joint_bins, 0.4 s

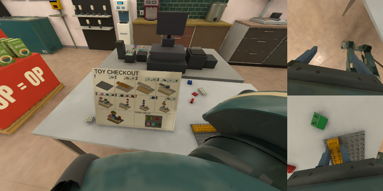R joints 60 125 -102 127 -99 51 -60, 138 -495 25, 0 0 -100, -90 44 0, 31. L joints 105 99 -79 131 105 -111 34, 260 403 246, 0 0 -100, 0 -100 0, 110. Torso joints 352. Base. Head -29 45. Camera 99 -35 503, 63 -34 -70, -48 -88 0

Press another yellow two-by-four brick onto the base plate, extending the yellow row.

127 138 141 135 137 138 123 0 128 131 127 127 127 129 124 255 128 128 128 128 128 128
